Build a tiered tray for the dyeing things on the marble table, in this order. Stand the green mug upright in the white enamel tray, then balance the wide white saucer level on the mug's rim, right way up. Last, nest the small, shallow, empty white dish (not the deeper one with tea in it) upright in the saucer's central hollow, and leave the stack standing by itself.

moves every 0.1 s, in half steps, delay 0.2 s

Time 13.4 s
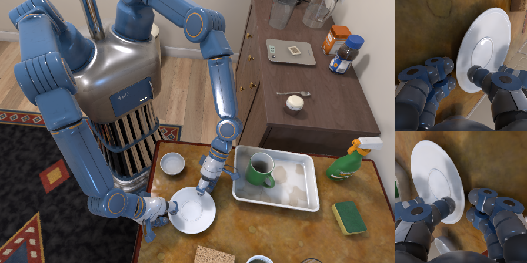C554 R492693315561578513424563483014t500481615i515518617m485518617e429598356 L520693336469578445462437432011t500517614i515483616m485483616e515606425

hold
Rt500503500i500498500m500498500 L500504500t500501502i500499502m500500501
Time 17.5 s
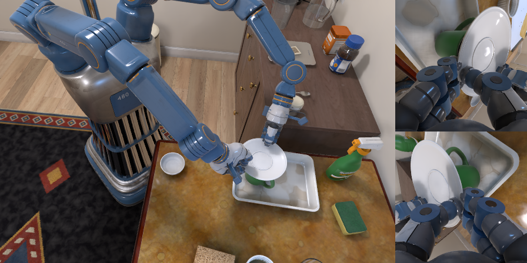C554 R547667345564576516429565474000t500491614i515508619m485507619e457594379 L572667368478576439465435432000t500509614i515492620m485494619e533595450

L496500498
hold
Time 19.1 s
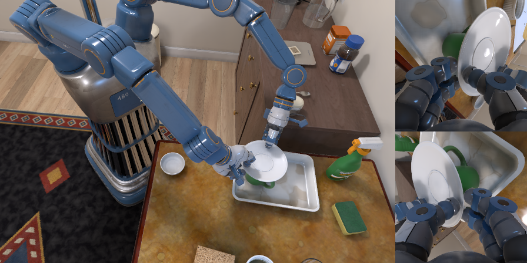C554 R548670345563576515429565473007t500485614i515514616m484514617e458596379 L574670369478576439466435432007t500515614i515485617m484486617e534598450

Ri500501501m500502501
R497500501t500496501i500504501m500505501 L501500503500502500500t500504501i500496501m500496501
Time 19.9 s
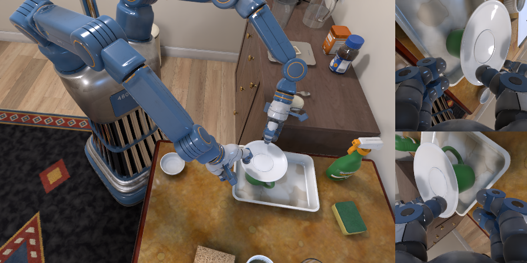C554 R540665342563576515429565473047t500464616i515533618m484533617e453587376 L572666375479578442455439435047t500536616i515466618m485467617e534590454

R437478464 L435508493503518484500t500519500i500481500m500481500
R440480463 L434510491503518484500t500513500
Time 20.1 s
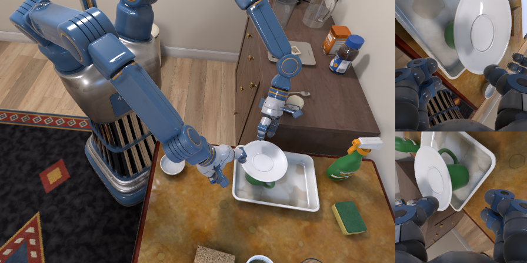C554 R535662340564576515429565473063t500456617i515542618m484542618e450584375 L567666375479580443448442437064t500544616i515458618m485458618e533587455

R440480463 L436512491503518484500
R439480460 L436510491503518484500
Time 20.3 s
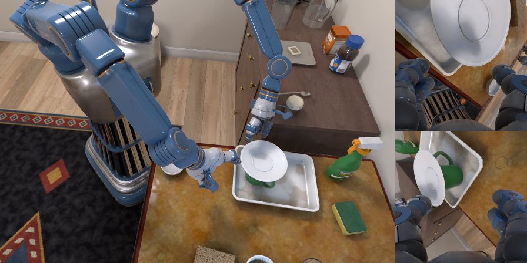C554 R527659335563576515429565473084t500446617i515552618m484552618e444579373 L558667374481582446439447441089t500557616i515445618m485445618e530580455

R441480461 L436510491503518484500
R440482463 L436510491504518486500
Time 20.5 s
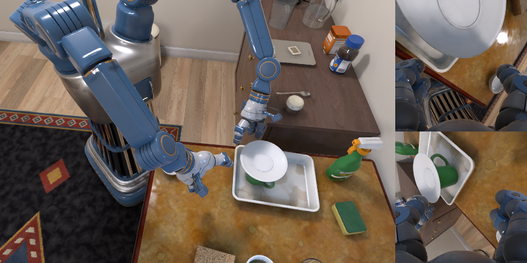C554 R520657330563576515429565473086t500445616i515554618m484554618e440576371 L551668373483584448431452445094t500559616i515443618m485443618e528577454

R438482462 L436510491502518486500m500499500
R439480460 L436510491503518484500
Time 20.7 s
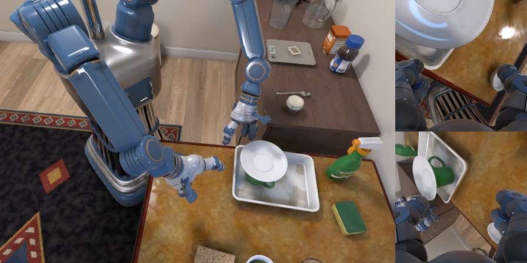C554 R515655327563576515429565473087t500445616i515554618m484554618e438575370 L546669372484585450426455449095t500560616i515442618m485442618e527575453

R441480461 L436512491503518484500
R441480461 L436510491503518484500
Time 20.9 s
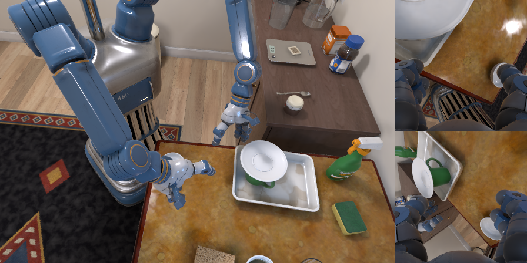C554 R508653323563576515429565473087t500445616i515554618m484554618e434574368 L539670371485586451421460454095t500560616i515442618m485442618e525573451

R442482463 L436510491503518484500
R445482465 L434510491503518484500
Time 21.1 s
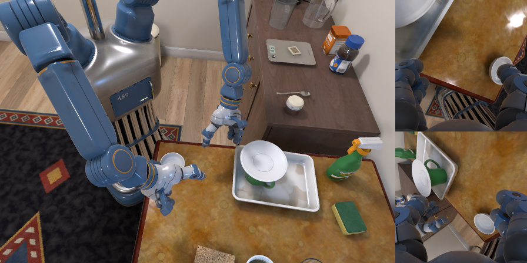C554 R500650317563576515429565473087t500445616i515554618m484554617e428572366 L530671370488588454414468461095t500560616i515442618m485442618e520569447

R450484469 L436512491503518484500
R457486473 L436512491503518484500
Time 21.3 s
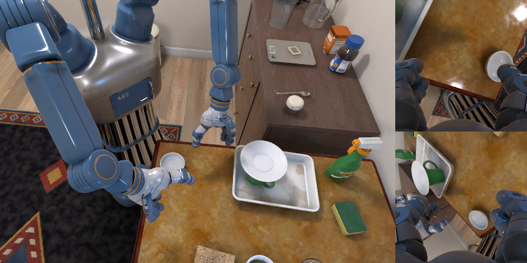C554 R493648313563576515429565473087t500445616i515554618m484554617e425571364 L523672369490589455410474467095t500560616i515442618m485442618e515567443

R466490478 L436510491502518486500
R474494484 L436510491502518486500
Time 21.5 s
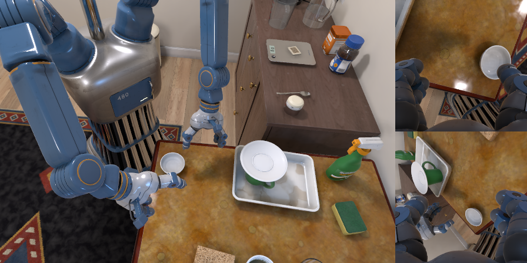C554 R488646310563576515429565473087t500445616i515554618m484554617e422571363 L516674368493590457406480473095t500560616i515442618m485442618e510565439

R486496492 L438510492503518484500
R496500498 L438512492503518484500
